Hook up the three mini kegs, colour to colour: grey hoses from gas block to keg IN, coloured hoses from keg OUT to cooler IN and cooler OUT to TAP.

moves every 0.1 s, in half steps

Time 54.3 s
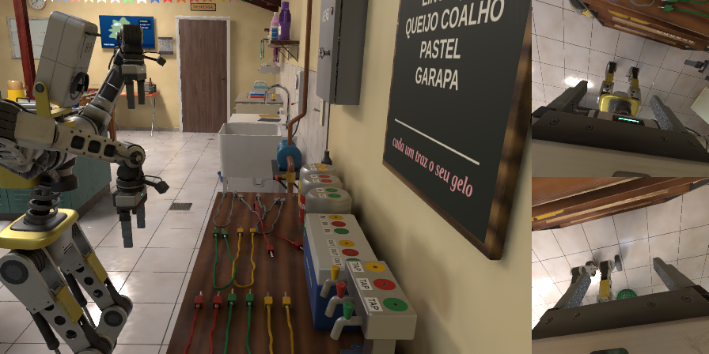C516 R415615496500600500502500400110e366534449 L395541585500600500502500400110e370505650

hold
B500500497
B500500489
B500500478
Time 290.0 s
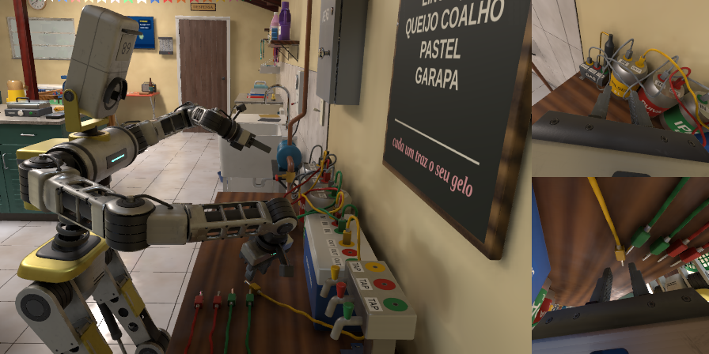C516 R494626468478587544422512438030e438573420 L502576589581548533538499408032e429556637

R501500497
hold
hold
R504504496501502502500
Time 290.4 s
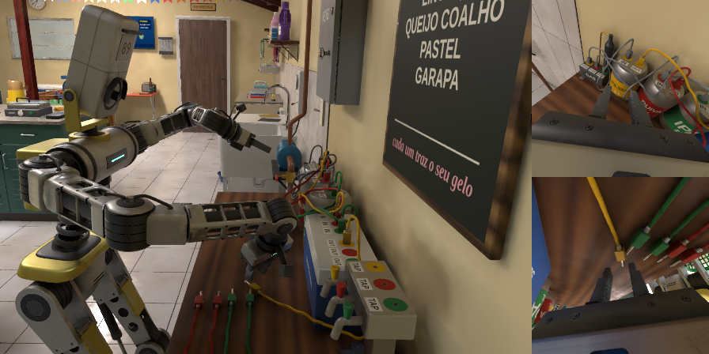C516 R495626467478587544422512438030e438573420 L502576589581548533538499408032e429556637

R509506491500504504497
R516512483500504509500
R522520478499506512500
R518530482499506507500
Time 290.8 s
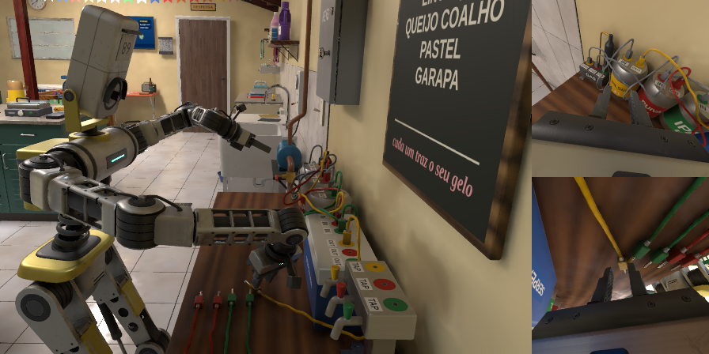C516 R499629464474585545419506442027e442575425 L502576589581548533538499408032e429556637

R510536488499504503500
R504532494
R502524499
R495518498
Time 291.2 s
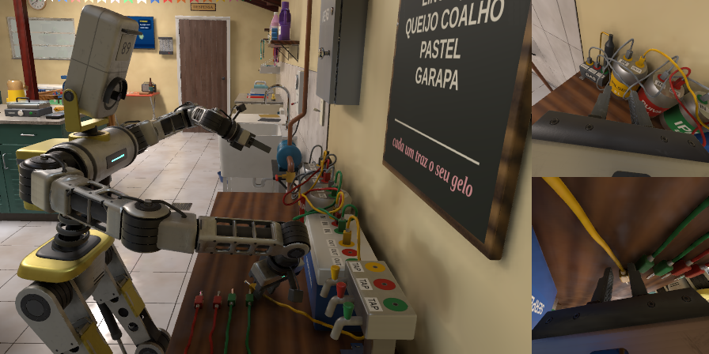C516 R499636463474585545418505442027e443578428 L502576589581548533538499408032e429556637

R487506497500500500500
R487498500
R488498508
R489500514
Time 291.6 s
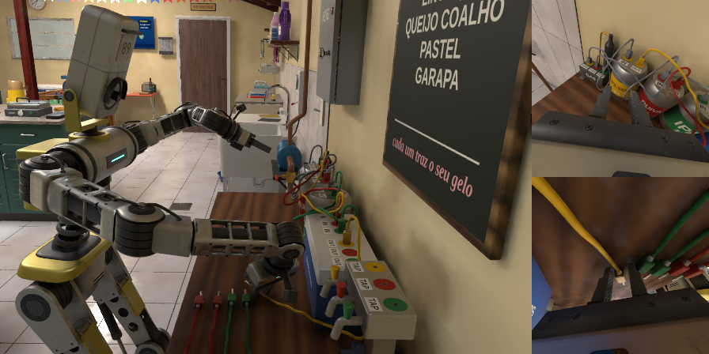C516 R496636463474585545418505443027e441578425 L502576589581548533538499408032e429556637

R491500518
R491500518
R490500516
R494500510
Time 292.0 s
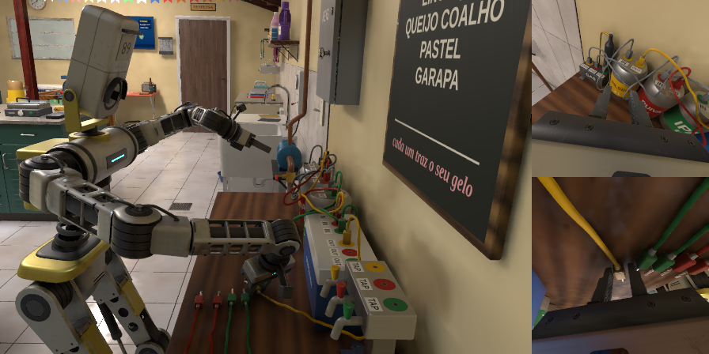C516 R494636467474585545418505443027e440579423 L502576589581548533538499408032e429556637

hold
hold
R500500500500500500473
hold
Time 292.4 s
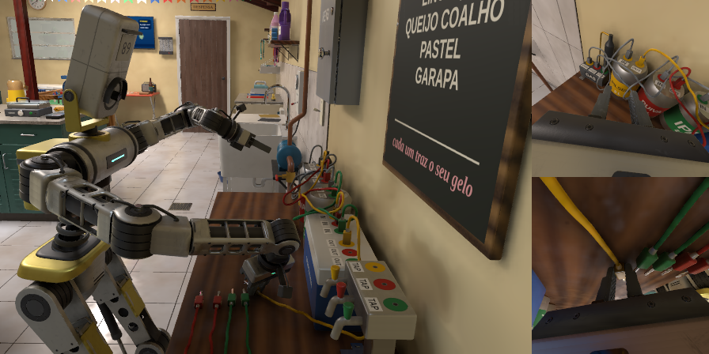C516 R494636467474585545418505443017e440579423 L502576589581548533538499408032e429556637

hold
hold
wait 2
R500488500
R497474499499500498500
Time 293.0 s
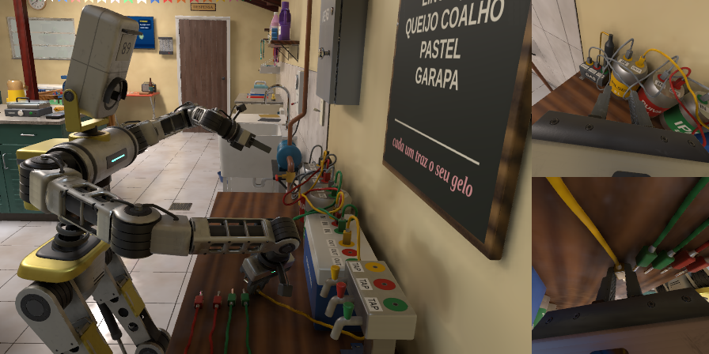C516 R494634467474585545418506443017e440578423 L502576589581548533538499408032e429556637

R492458497495498494500
R492448493489494487500
R509446478486492480500
R528448462481490476500e494454487
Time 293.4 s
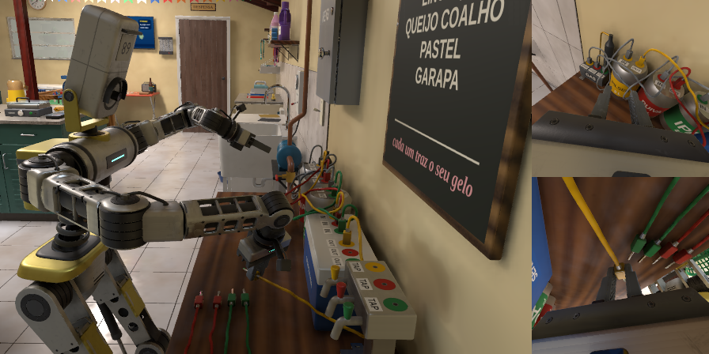C516 R495623464483592536422510438017e437572418 L502576589581548533538499408032e429556637

R538450455480488472500
R539450452480488472500
R539450452478488473500
R541450451478488473500
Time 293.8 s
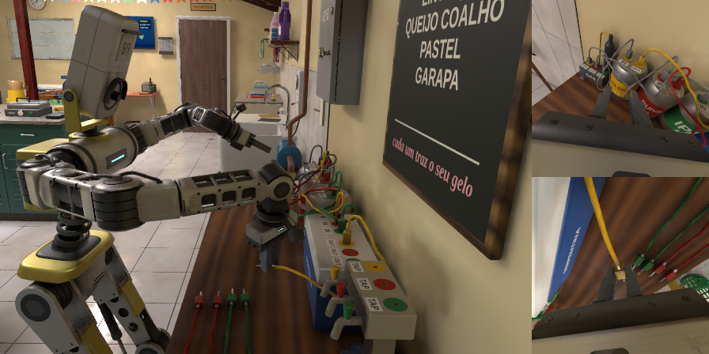C516 R504612453501598520431515429017e436563417 L502576589581548533538499408032e429556637

R541450453480488472500
R541450451480490472500
R541448451480490472500
R543446452480488472500
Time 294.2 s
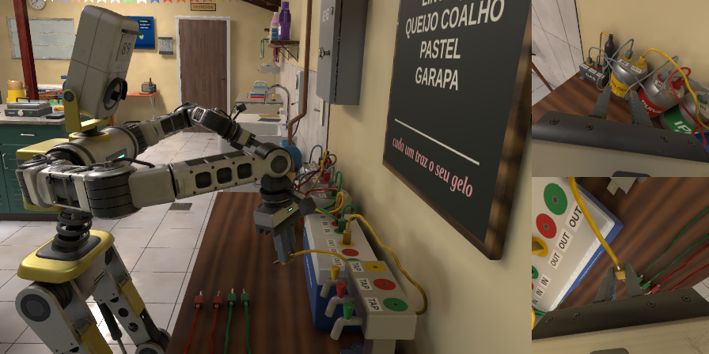C516 R513600442520598505441517421017e434557416 L502576589581548533538499408032e429556637

R543446452478488473500
R541448453478490473500
R541446453480490472500
R541444453480490472500
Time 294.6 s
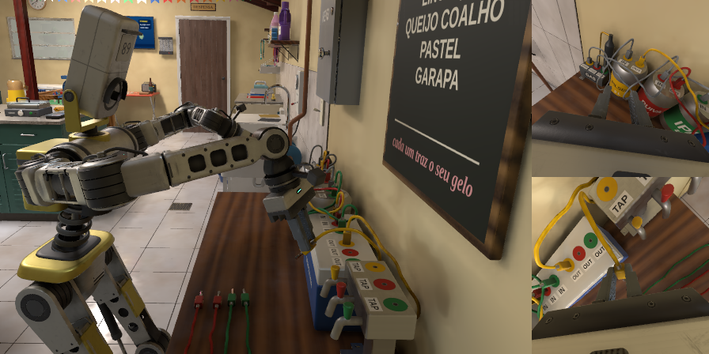C516 R522588432540591492451514414017e433552415 L502576589581548533538499408032e429556637

R542446455480488472500
R542448455480488472500
R546454457480490472500
R549462460479490470500
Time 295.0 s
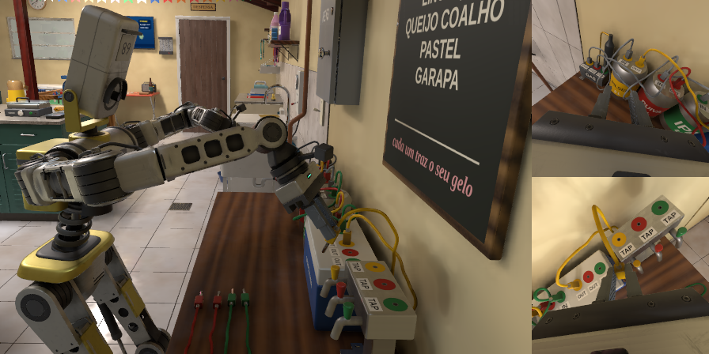C516 R532577422560579483462510408017e431550414 L502576589581548533538499408032e429556637

R557474465479488470500
R561486470480488472500
R558496478481490476500
R550502484486492480500
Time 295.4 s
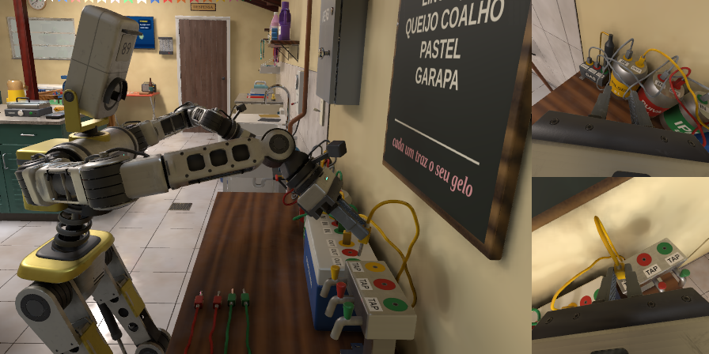C516 R545574416575562478471502404017e433553416 L502576589581548533538499408032e429556637

R536504491491494487500
R522504494494498492500
R510502497
R503500501499500498500
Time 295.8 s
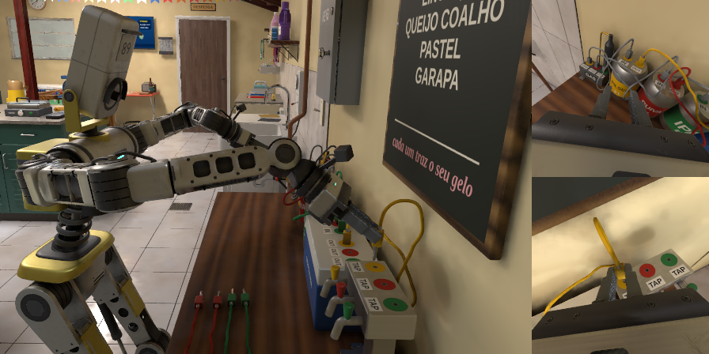C516 R549575415579558478473500404017e435554418 L502576589581548533538499408032e429556637

hold
R499500498
hold
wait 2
R500506500499500494500
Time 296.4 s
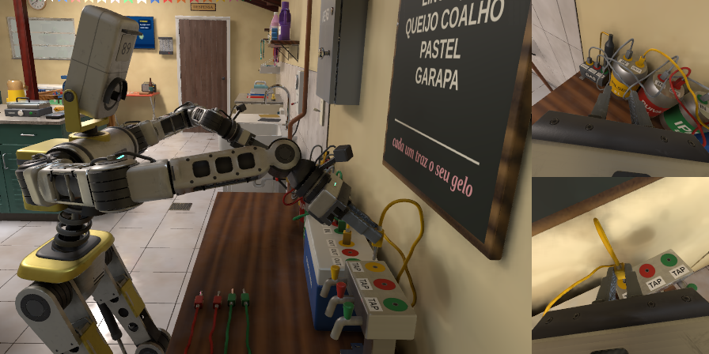C516 R549575415579557478473500404017e435554417 L502576589581548533538499408032e429556637

R500510500499500489500
R500516500498500492500
R500516500
R501516502
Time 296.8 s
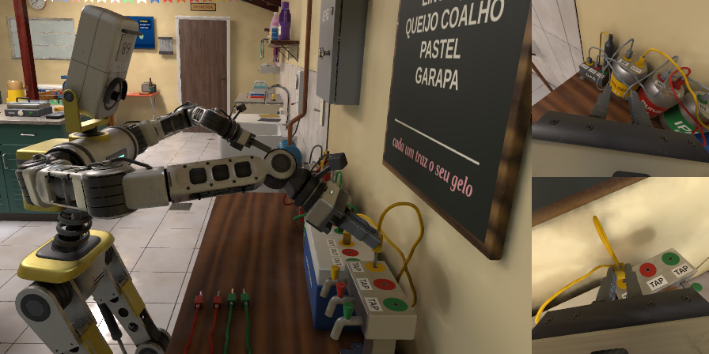C516 R549578415582553477473500404017e433557415 L502576589581548533538499408032e429556637

R500516500
R505512497
R509510496
R507510496
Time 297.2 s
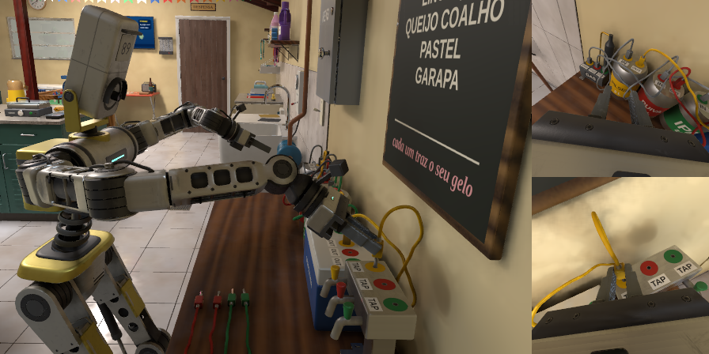C516 R550580415581553477473501404017e434558416 L502576589581548533538499408032e429556637

R504520498500500500500
R503528496501500502500
R501534497500500504500
R501534497
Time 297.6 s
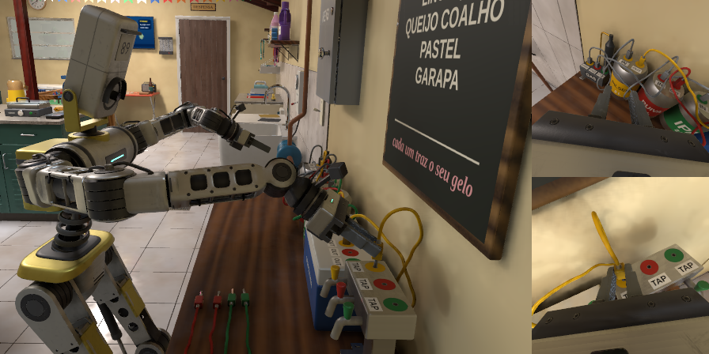C516 R550582415582552477473501404017e434558415 L502576589581548533538499408032e429556637

hold
hold
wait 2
R502512499501500502500
R500502500500500500510
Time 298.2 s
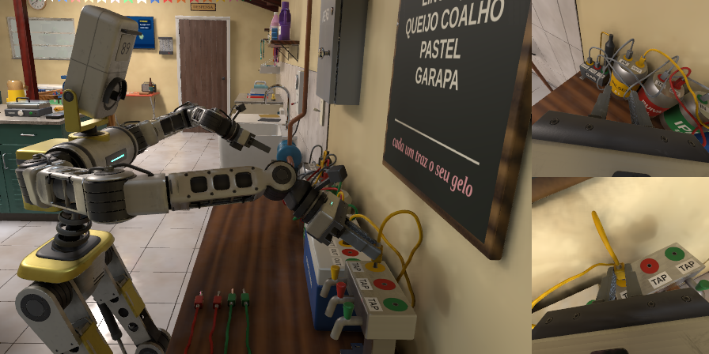C516 R550583415582552477473501404017e434559415 L502576589581548533538499408032e429556637

R500500500
hold
R504498498
R506504495
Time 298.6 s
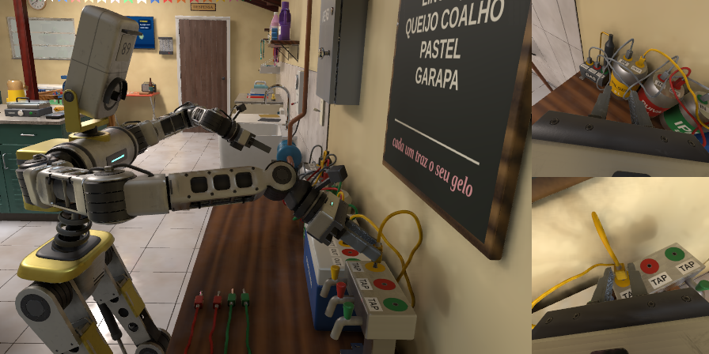C516 R550583414582552477473501404027e434559415 L502576589581548533538499408032e429556637

R508506494
R507502496
hold
hold
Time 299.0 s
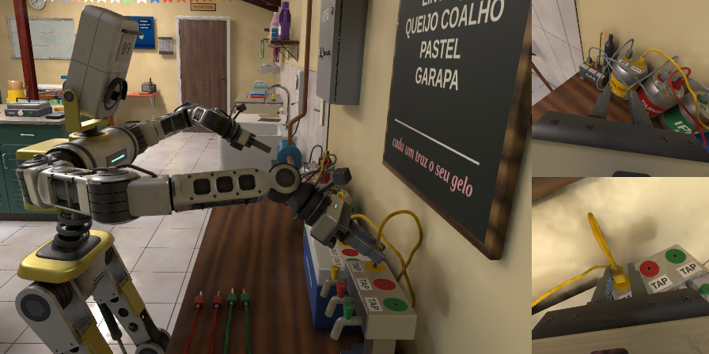C516 R551584414582552477473501404027e435559416 L502576589581548533538499408032e429556637

R500500500500500500473
hold
hold
hold
R498504496
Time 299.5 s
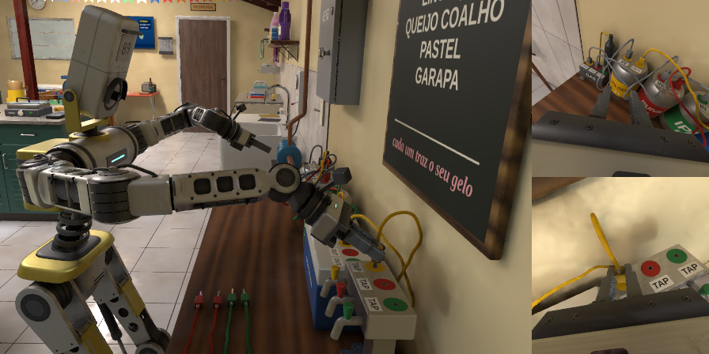C516 R551584414582552478473501404017e435559416 L502576589581548533538499408032e429556637

R500514496502500504500
R500526496503502510500
R500538496501502511500
R499550494501502511500
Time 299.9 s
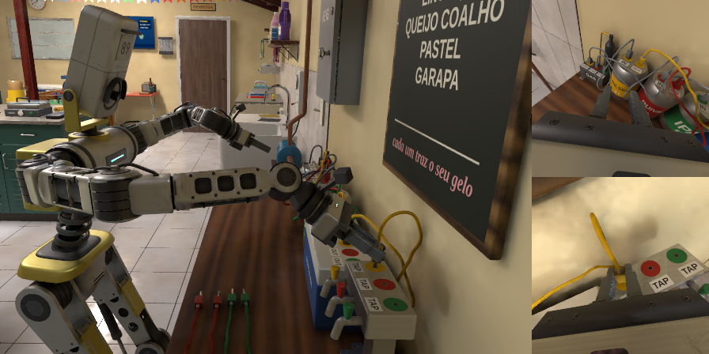C516 R551584414582553478473501404017e436559417 L502576589581548533538499408032e429556637

R499562494503502514500
R500574491503502516500
R500584491503502519500
R500594491
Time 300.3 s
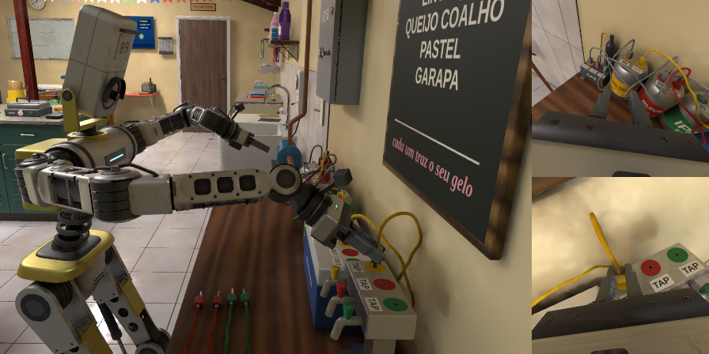C516 R551584414582553478473501404017e436560418 L501576590582547533538498408032e429556637

R498594492502502517500
R497578490501502511500e502514499
hold
hold
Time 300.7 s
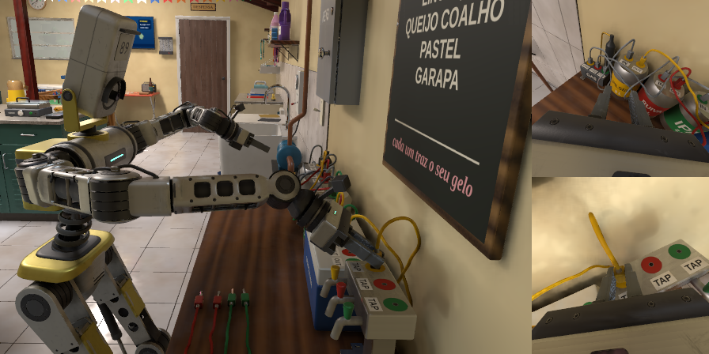C516 R551587414582552478473501404017e436560417 L501576590582547533538498408032e429556637

hold
R498556492502502513500
R499536494502502508500
R499514494502500504500
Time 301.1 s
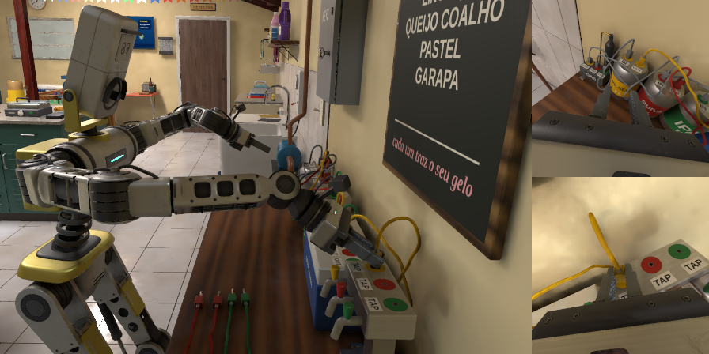C516 R551587414582552478473501404017e435560416 L502576589581548533538499408032e429556637

R500494496499500498500
R498490496
hold
R498488496
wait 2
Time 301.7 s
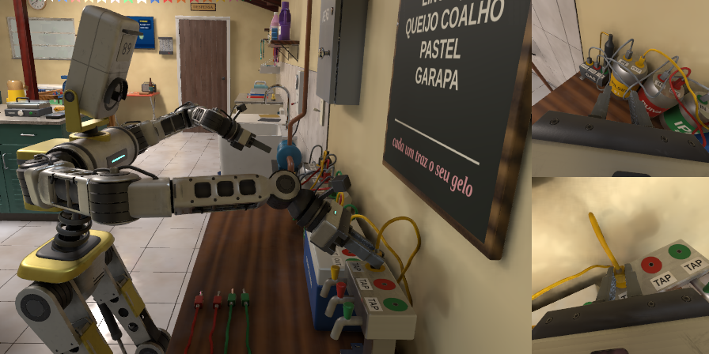C516 R551587414582553478474501404017e435560416 L502576589581548533538499408032e429556637

R498498501500500500500
hold
hold
hold
R500500500
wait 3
R500500500500500500515
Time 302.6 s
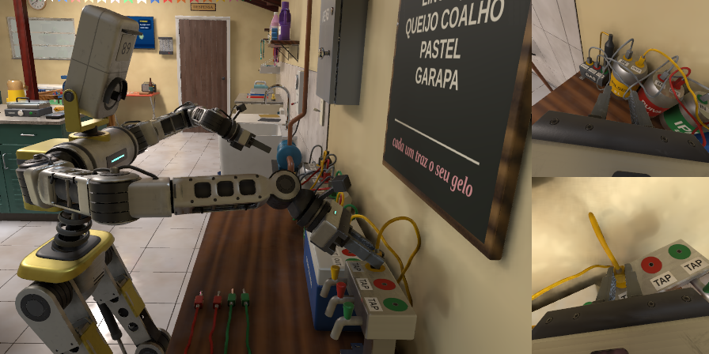C516 R551587414582552478474501404017e435560416 L502576589581548533538499408032e429556637

hold
hold
hold
R496498502
R487490502499500498500
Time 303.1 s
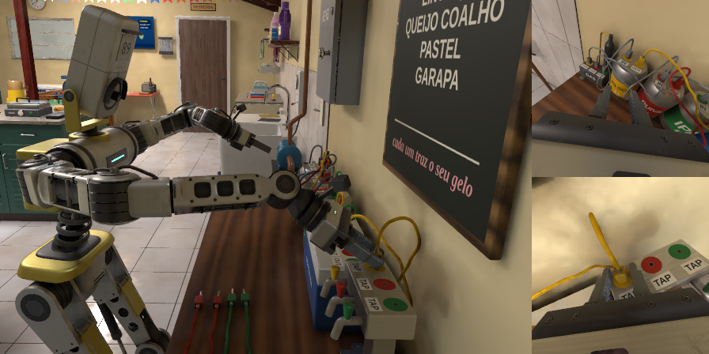C516 R551587414582553478474501404032e435559416 L502576589581548533538499408032e429556637

R474480502501502497500
R453478510505504502500
R436480516508506507500
R426480521515510513500
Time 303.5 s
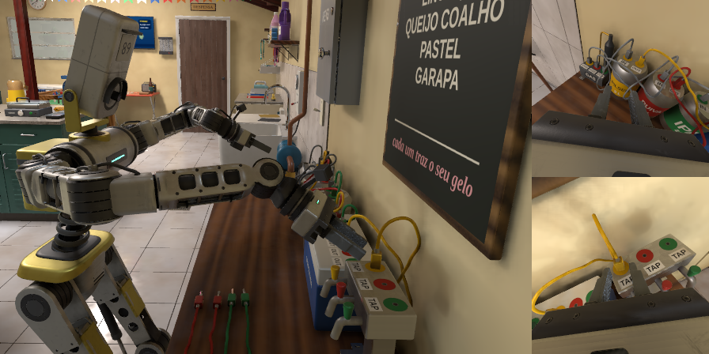C516 R541582416581554477471503404032e428557409 L502576589581548533538499408032e429556637

R421484521521514521500
R419486522524516522500
R418488525524516522500
R418490527525516523500
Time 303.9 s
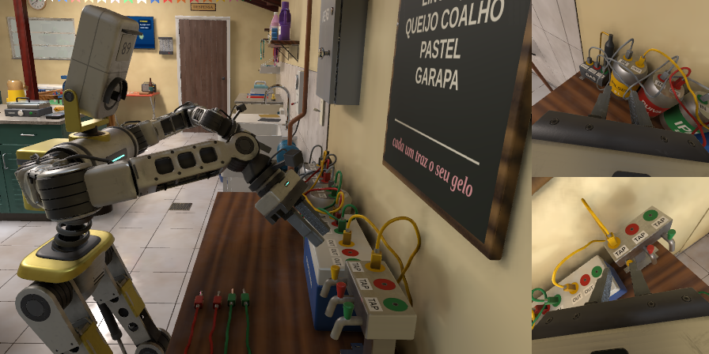C516 R524579421569569479459514410032e420553404 L502576589581548533538499408032e429556637

R418496534525516523500
R421506539525516523500
R423514542525516523500
R421518543525516523500e482492491
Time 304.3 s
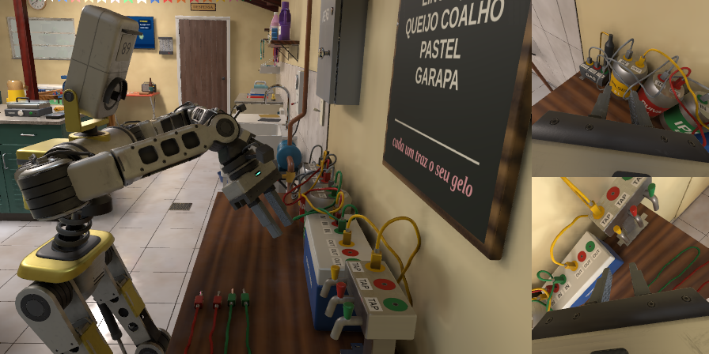C516 R506579429554583486445522419032e416551401 L502576589581548533538499408032e429556637

R422518545527516523497
R423518547527518523500
R424518549525516523500
R424518549525516523500
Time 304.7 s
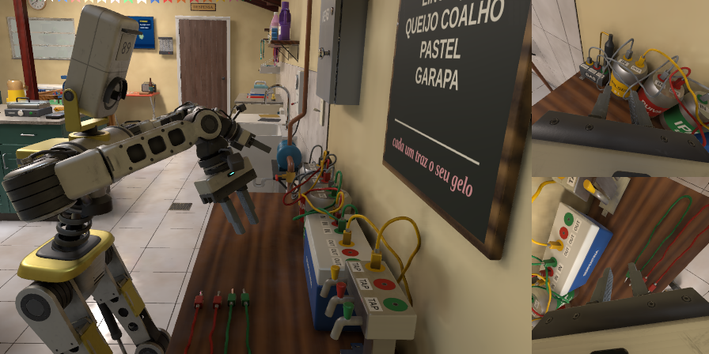C516 R489583439539592496432526432029e412551399 L502576589581548533538499408032e429555637

R424518549525516523500
R429520546525516523500
R438524542524516522500
R457532535524516522500
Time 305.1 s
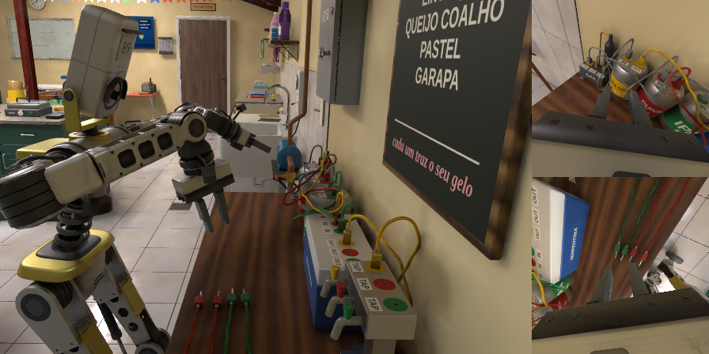C516 R473587449524597510420525446029e408553397 L502576589581548533538499408032e429555637

R478540528527516523500e499512498
R502552521527516523500e507514501
R520558513523516520500
R529562508523514520500
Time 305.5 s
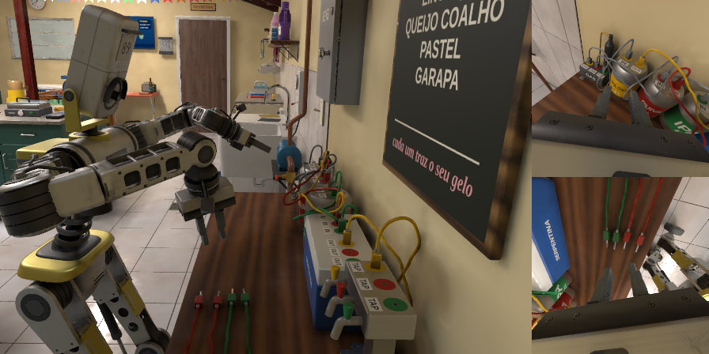C516 R472598454510596526410520461029e410557397 L502576589581548533538499408032e429555637

R535564507523514520500
R538564506520516519500
R538562506520514517500
R538562504522514518500
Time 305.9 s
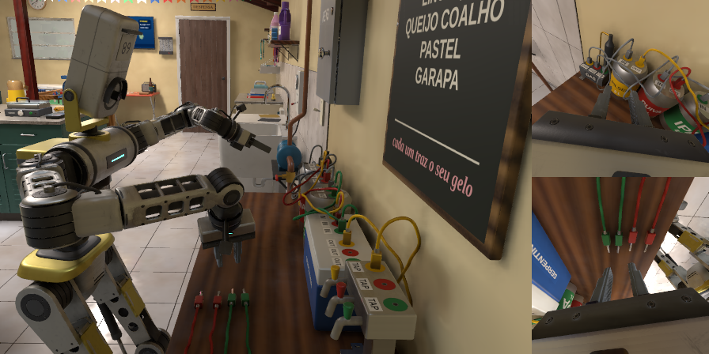C516 R481612455499591541404511474029e417564400 L502576589581548533538499408032e429555637

R538560504522514518500
R533552504519514515500
R527542505514512511500
R517528503510508506500
